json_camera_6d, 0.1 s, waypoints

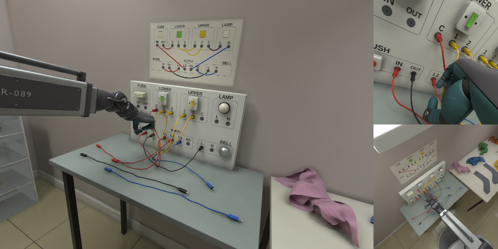R -195 32 801, -5 81 59, 72 -38 58, 7, tips 18 29 104, 18 66 105, 6 36 87, -9 31 78, -18 32 70. Base. Camera 1191, 8 -95 -29
{"arm": {"position": [-0.195, 0.032, 0.801], "rotation": [-0.688, -0.456, 0.565, 0.724, -0.380, 0.576], "gripper": 0.007, "thumb": [0.018, 0.029, 0.104], "index": [0.018, 0.066, 0.105], "middle": [0.006, 0.036, 0.087], "ring": [-0.009, 0.031, 0.078], "little": [-0.018, 0.032, 0.070]}, "base": [0.000, 0.000, 0.000]}

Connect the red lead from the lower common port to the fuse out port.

{"arm": {"position": [-0.209, 0.073, 0.775], "rotation": [-0.763, -0.518, 0.386, 0.576, -0.274, 0.770], "gripper": 0.007, "thumb": [0.018, 0.029, 0.104], "index": [0.017, 0.067, 0.105], "middle": [0.006, 0.036, 0.086], "ring": [-0.008, 0.031, 0.077], "little": [-0.018, 0.033, 0.071]}, "base": [0.000, 0.000, 0.000]}
